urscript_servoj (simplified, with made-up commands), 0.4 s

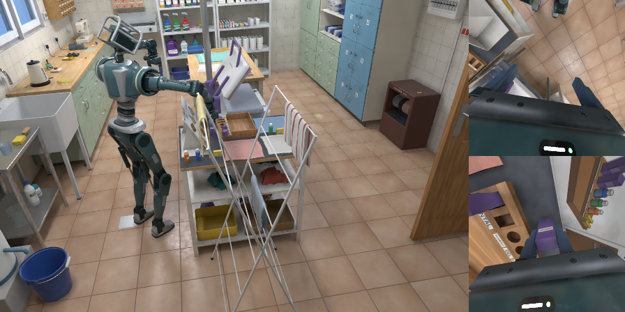R joints 83 72 -119 101 -101 57 -13, 378 -404 62, 0 -2 -100, -72 69 -1, 33. L joints 107 32 -83 117 -69 97 -93, 343 83 384, 0 0 -100, 0 100 0, 110. Torso joints 487. Base. Camera -1151 -1913 1134, 65 55 -52, 63 -78 -4
right: servoj([1.4532, 1.2583, -2.0692, 1.7690, -1.7657, 0.9943, -0.2270])
right: rq_move(178)
left: servoj([1.8753, 0.5639, -1.4478, 2.0456, -1.2081, 1.7008, -1.6195])
left: rq_move(0)
set_torso([0.487])
set_base([0.000, 0.000, 0.0000])

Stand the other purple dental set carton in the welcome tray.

right: servoj([1.5072, 1.3053, -2.0347, 1.8199, -1.7467, 1.0784, -0.2427])
right: rq_move(184)
